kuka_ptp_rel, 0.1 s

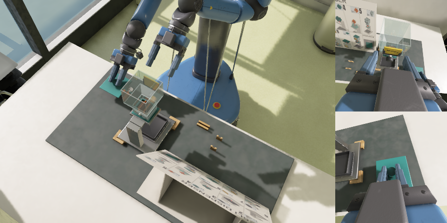R joints -1 -16 96 -14 -31 18, 492 -235 820, 77 -11 -63, -14 -99 0, 25. L joints -37 1 121 -24 -74 26, 519 -12 1048, 79 -11 -61, -14 -99 0, 72. Torso joints 747. Base. Camera 1066 262 1806, -46 -21 -86, -41 91 0

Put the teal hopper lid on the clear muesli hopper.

R: PTP_REL {A1 -1.26, A2 -0.08, A3 3.11, A4 -0.53, A5 -3.24, A6 0.78}
R: GRIP(0.0)
L: PTP_REL {A1 2.07, A2 -1.49, A3 1.77, A4 1.61, A5 0.40, A6 -1.80}
